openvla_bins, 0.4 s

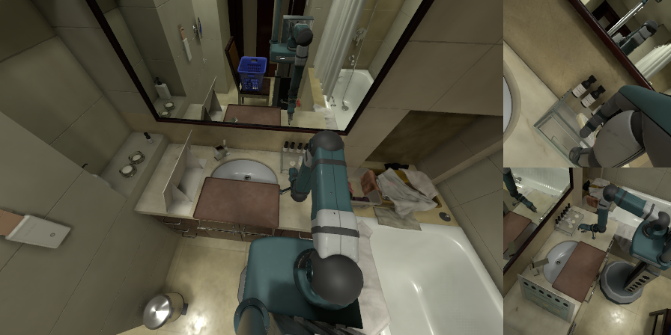R 243 52 1042, 11 16 98, 4 -99 16, 7, tips 15 31 124, 15 64 126, 7 44 75. Base. Head 8 55. Camera 1756, 0 -57 -82

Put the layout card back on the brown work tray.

60 114 104 122 116 85 61 128 122 128 128 133 128 128 128 128 128 128 128 128 128
